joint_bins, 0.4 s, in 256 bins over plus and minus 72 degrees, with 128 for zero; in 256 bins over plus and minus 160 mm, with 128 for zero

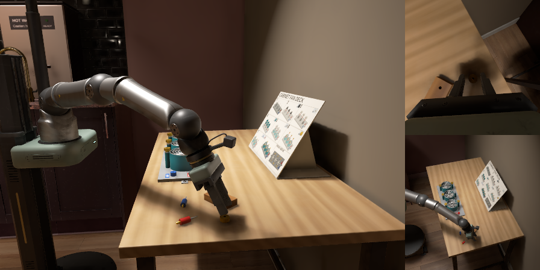R joints 45 76 1 32 11 49 -28, 654 -548 45, 41 -17 -90, -37 -93 0, 36. Torso joints 532. Camera 559 -1179 374, 7 97 -23, 100 -7 -2

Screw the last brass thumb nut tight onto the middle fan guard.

128 132 128 126 128 126 129 84 128
